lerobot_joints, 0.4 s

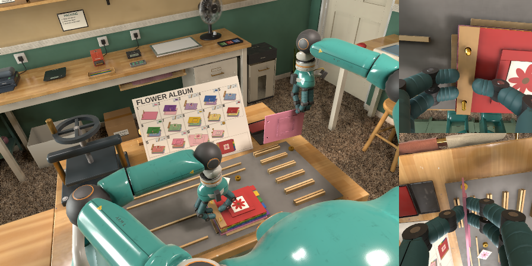R joints 100 66 -71 68 -78 102 30, 551 -330 1079, -5 5 -100, -100 8 5, 0, tips 0 -8 145, 12 7 146, -12 7 146. L joints 88 51 -70 121 -93 87 -2, 370 82 929, 1 -4 -100, 1 -100 4, 14, tips 0 16 130, 12 -15 131, -12 -15 131. Torso joints 470. Base. Camera -157 262 1638, 78 -23 -59, -35 -93 -10
{"right_j1.pos": 100.5, "right_j2.pos": 66.4, "right_j3.pos": -70.8, "right_j4.pos": 67.8, "right_j5.pos": -77.8, "right_j6.pos": 102.1, "right_j7.pos": 30.2, "right_grip.pos": 0, "right_thumb_x.pos": 0.0, "right_thumb_y.pos": -8.2, "right_thumb_z.pos": 144.8, "right_index_x.pos": 11.5, "right_index_y.pos": 6.7, "right_index_z.pos": 146.2, "right_middle_x.pos": -11.5, "right_middle_y.pos": 6.9, "right_middle_z.pos": 146.2, "left_j1.pos": 87.7, "left_j2.pos": 51.1, "left_j3.pos": -70.2, "left_j4.pos": 120.5, "left_j5.pos": -93.0, "left_j6.pos": 87.1, "left_j7.pos": -1.9, "left_grip.pos": 11, "left_thumb_x.pos": 0.0, "left_thumb_y.pos": 16.3, "left_thumb_z.pos": 129.7, "left_index_x.pos": 11.5, "left_index_y.pos": -14.9, "left_index_z.pos": 130.7, "left_middle_x.pos": -11.5, "left_middle_y.pos": -15.1, "left_middle_z.pos": 130.7, "t1.pos": 470.3, "forward.pos": 0.0, "left.pos": 0.0, "turn_left.pos": 0.0}

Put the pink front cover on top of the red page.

{"right_j1.pos": 99.1, "right_j2.pos": 65.0, "right_j3.pos": -68.1, "right_j4.pos": 71.3, "right_j5.pos": -65.2, "right_j6.pos": 105.5, "right_j7.pos": 49.1, "right_grip.pos": 0, "right_thumb_x.pos": 0.0, "right_thumb_y.pos": 13.3, "right_thumb_z.pos": 133.0, "right_index_x.pos": 11.5, "right_index_y.pos": -10.2, "right_index_z.pos": 137.3, "right_middle_x.pos": -11.5, "right_middle_y.pos": -12.0, "right_middle_z.pos": 136.2, "left_j1.pos": 88.5, "left_j2.pos": 51.5, "left_j3.pos": -69.5, "left_j4.pos": 120.7, "left_j5.pos": -91.8, "left_j6.pos": 87.6, "left_j7.pos": -2.0, "left_grip.pos": 37, "left_thumb_x.pos": 0.0, "left_thumb_y.pos": 35.1, "left_thumb_z.pos": 131.7, "left_index_x.pos": 11.5, "left_index_y.pos": -34.6, "left_index_z.pos": 133.7, "left_middle_x.pos": -11.5, "left_middle_y.pos": -34.8, "left_middle_z.pos": 133.7, "t1.pos": 470.3, "forward.pos": -0.1, "left.pos": 0.2, "turn_left.pos": 0.0}
